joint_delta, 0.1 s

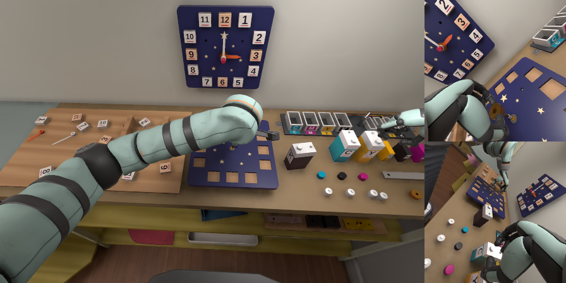R joints 74 98 -80 92 158 -66 -55, 467 -413 154, 0 0 -100, 41 91 0, 13, tips 14 22 91, 15 57 91, 5 37 62. L joints 67 16 -54 97 68 -127 122, 506 -36 97, 0 -1 -100, -100 -10 0, 11, tips 14 -23 90, 15 -55 92, 5 -38 53. Torso joints 225. Base. Head 3 44. Camera 151 2 541, 61 4 -79, 5 -100 -1

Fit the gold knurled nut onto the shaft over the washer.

R500500500501499500501501t500500500i500500500m500500500 L492501493498484516494489t500495498i501507497m500500501 B500500500 E500500
